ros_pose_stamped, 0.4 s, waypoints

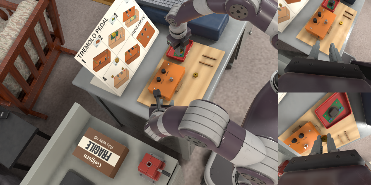R 507 -212 887, 0 0 -100, -40 -92 0, 20. L 441 52 902, 24 -64 -73, -94 -34 -1, 34. Base. Camera 186 362 1827, 37 -29 -88, -86 -48 -19
right_pose: {position: {x: 0.5066, y: -0.2124, z: 0.8869}, orientation: {x: 0.979, y: -0.206, z: 0.001, w: 0.001}}
right_gripper: {position: 0.0195}
left_pose: {position: {x: 0.4406, y: 0.0524, z: 0.9025}, orientation: {x: 0.759, y: -0.537, z: 0.303, w: 0.208}}
left_gripper: {position: 0.0340}
base: {forward: 0.0000, left: 0.0000, turn_left: 0.000}

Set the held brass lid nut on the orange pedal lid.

right_pose: {position: {x: 0.5419, y: -0.1651, z: 0.8730}, orientation: {x: 0.994, y: -0.105, z: 0.002, w: -0.002}}
right_gripper: {position: 0.0000}
left_pose: {position: {x: 0.4058, y: 0.1365, z: 0.9172}, orientation: {x: 0.759, y: -0.539, z: 0.299, w: 0.209}}
base: {forward: 0.0002, left: -0.0001, turn_left: 0.000}
